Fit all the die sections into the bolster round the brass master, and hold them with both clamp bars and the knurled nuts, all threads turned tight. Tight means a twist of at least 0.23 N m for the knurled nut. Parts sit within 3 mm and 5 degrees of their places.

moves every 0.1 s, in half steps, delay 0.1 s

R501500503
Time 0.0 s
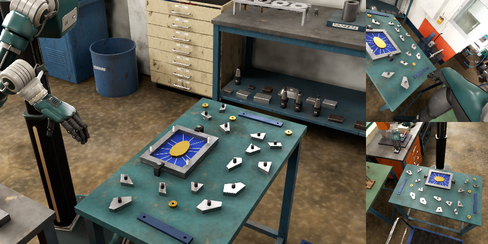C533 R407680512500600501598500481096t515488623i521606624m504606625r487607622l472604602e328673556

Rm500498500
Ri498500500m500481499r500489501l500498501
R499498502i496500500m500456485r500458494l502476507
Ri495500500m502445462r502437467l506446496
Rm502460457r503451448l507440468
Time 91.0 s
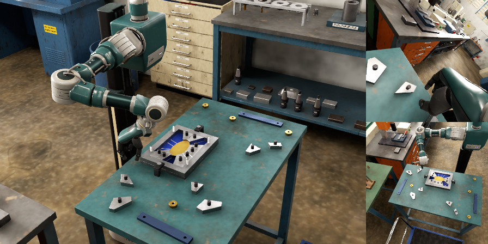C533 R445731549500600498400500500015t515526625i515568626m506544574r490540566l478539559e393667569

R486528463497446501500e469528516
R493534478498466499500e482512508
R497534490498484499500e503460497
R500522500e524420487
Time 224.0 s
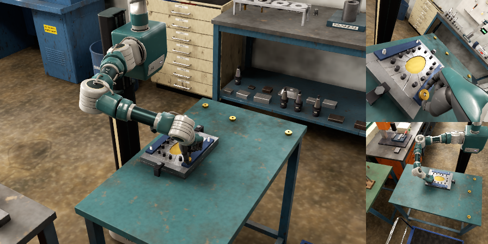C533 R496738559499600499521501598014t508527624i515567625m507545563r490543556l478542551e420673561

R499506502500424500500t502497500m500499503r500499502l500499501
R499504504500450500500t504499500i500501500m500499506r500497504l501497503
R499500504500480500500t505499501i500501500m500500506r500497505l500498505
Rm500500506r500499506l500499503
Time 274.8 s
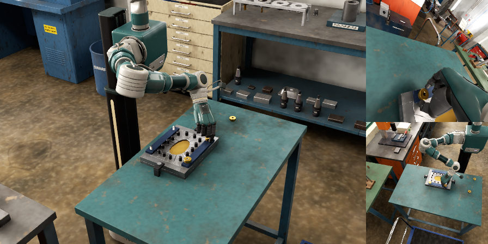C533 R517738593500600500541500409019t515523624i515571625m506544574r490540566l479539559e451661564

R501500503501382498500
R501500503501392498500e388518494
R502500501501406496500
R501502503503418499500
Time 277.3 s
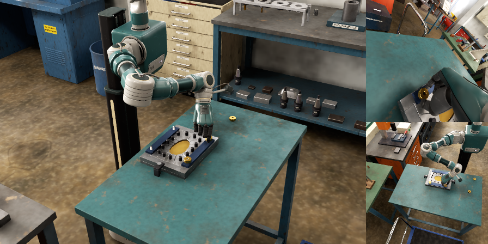C533 R516739593501600500492500400009t512529624i516563625m507544568r490540561l479540555e456670565

R505496504497624501500e569452540
R505496504500626500500m500500497r500501498l500501498
R504498501500626500500
R504498499500626500500
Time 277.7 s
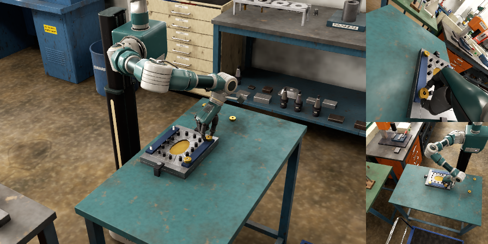C533 R517739594501600499413500452009t512530624i515564625m507544564r491540558l479541552e471664572

R503498499500624500500t507516495m500501498r499501499l500501499
R503498499501626498500
R501498498501626498500
R501498498501626498500t507516495r500502499
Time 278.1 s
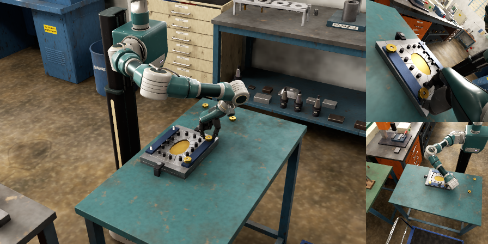C533 R517739594500600498403501526009t513530624i515564625m507545562r490541557l478542551e469668571

R499498497500626500500
R499498497500626500500e415502470
R497498497501626498500
R496498499501626498500
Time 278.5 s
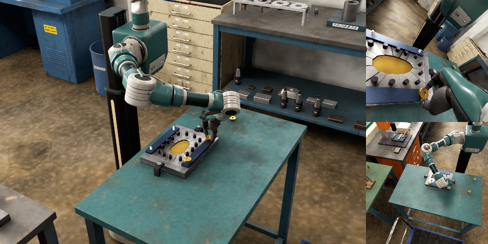C533 R518739594499600498468502595010t513529624i515563625m507545562r490543556l478542551e451670563

R494498498501626498500
R494498500501626498500
R495498502501618498500e400490496
R494498504503600499500t508516495
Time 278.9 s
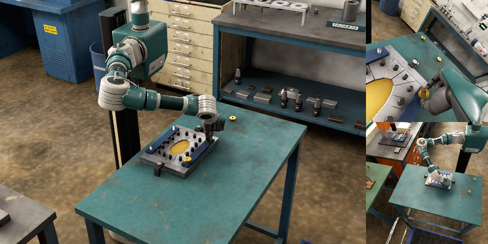C533 R518739593499600498543502590010t513530624i515564625m507545562r490543556l478542551e435670561

R494498504501586498500
R496498505501570498500
R495498507501540498500
hold
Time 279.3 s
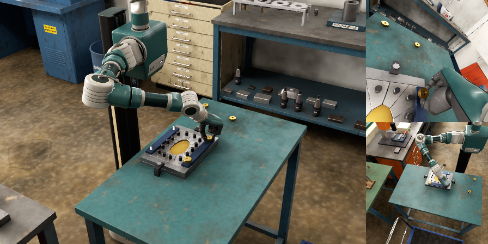C533 R518739592500600499585500553009t514530624i515564625m507545562r490543556l478542551e421668561

hold
R497496509500488500500t507513496i502486496
R495494507500472500500t503506499i501494499
R495494507500444500500t499500500i500500499e525522496
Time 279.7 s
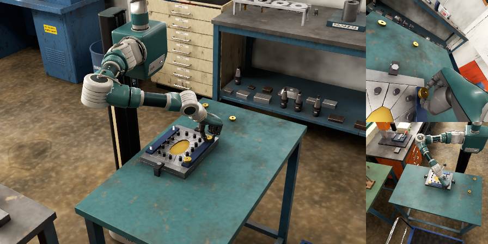C533 R518739592500600499581501559010t515530624i515565626m507545562r490543556l478542551e422668561

R495492507500418500500t499499500i500501500e546530495
R497494508502398501500t500498500
R501496504502386501500t501498500i501500500
R503498503502378501500t500496500i500503500m500500501
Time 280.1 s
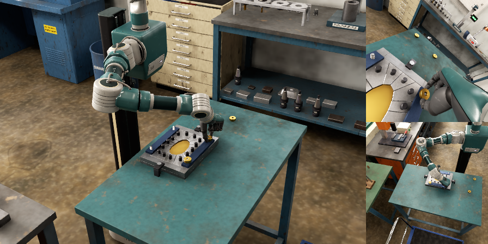C533 R517739593499600498527502596014t514527624i515568626m507545562r490543556l478542551e435673561

R503498503502376501500t500495500i500504499m500499505r500498504l500498504
R501498504502376501500t501495500m500498507r500499504l500499503e611498523
R501498504500376500500t501498500i500501500m500498508r500498507l501498506e602484530
R499498504500376500500m500500506
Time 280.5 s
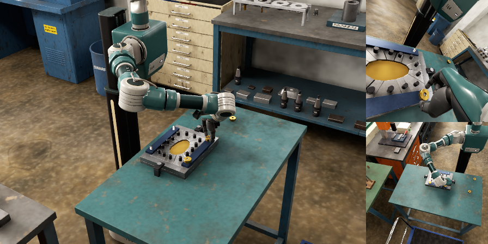C533 R517739593500600499443501582020t515522624i515571625m507543569r490541561l478540555e456672565

R499498502500376500500m499501504r500499505l501499504
R499494502500376500500i500499500m499500502r500500502e565462532
R499498502498376499500m500500502r500500502e556444533
R501496503498374499500l500500501e540438529
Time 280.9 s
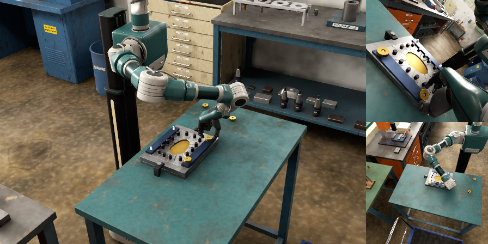C533 R517738593500600500402500520020t515522624i515571626m506543573r490540565l479539559e467669569

R499500502498376499500e525448524
R500498500498376499500
R498498499498376499500
R497498501500376500500
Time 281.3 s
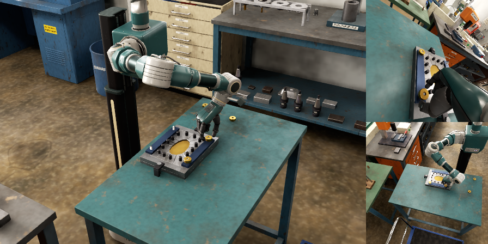C533 R517738593501600499423500437020t515522624i515571626m507543574r490540566l479539560e472658574

R497500501500378500500
R499498502500378500500
R499498502500378500500
R499498502500376500500e385526454
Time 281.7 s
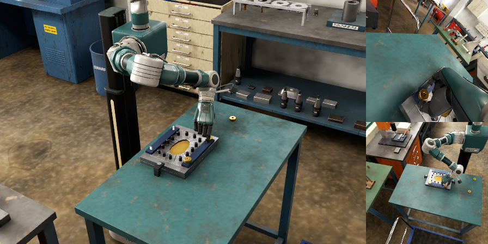C533 R517738593500600500510500401020t515522624i515571626m507543574r490540566l479539560e459654568

R500500500501376498500
R498500499501380498500
R499498502501384498500
R501500503501392498500
